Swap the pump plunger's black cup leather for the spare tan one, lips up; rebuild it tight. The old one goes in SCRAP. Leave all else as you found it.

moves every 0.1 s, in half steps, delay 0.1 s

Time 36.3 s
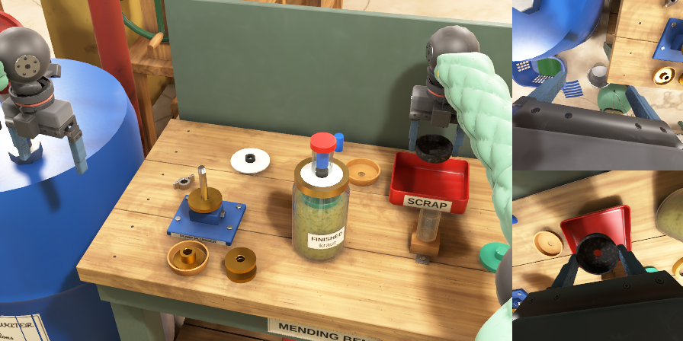C539 R582694499500600500597500475070e581644371 L405676474500600500593500464110e302641402

hold
hold
R500522496
R499548495
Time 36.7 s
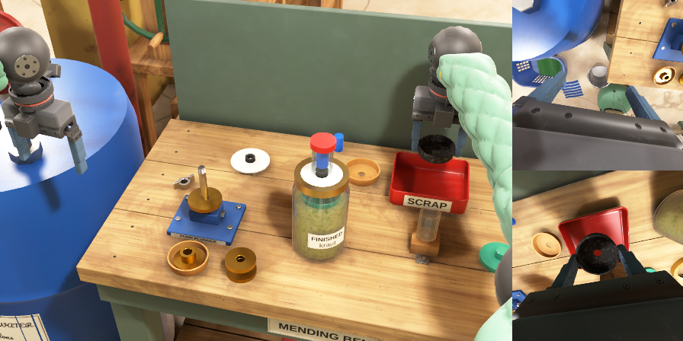C539 R583694499500600500597500475070e581645371 L405676474500600500593500464110e302641402

R497572494
R495578493
R497568494
R499548495e485532514
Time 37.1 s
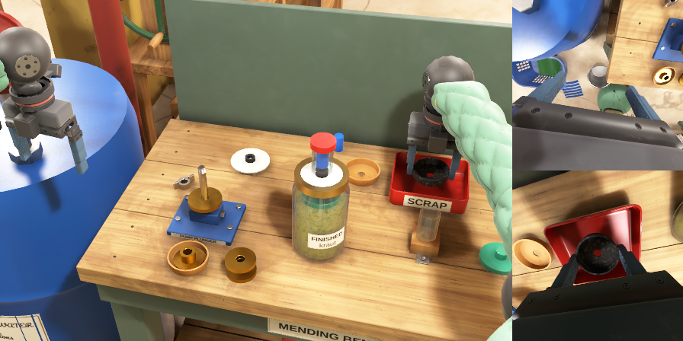C539 R582710499500600500597500475070e584651371 L405676474500600500593500464110e302641402

R499528495
R500512496503500499518
hold
R502498497500500500500
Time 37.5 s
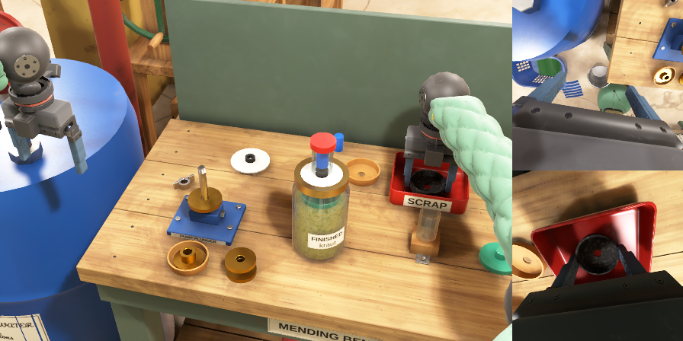C539 R582716498500600501597500475071e585654370 L405676474500600500593500464110e302641402

hold
hold
hold
hold
R501464494
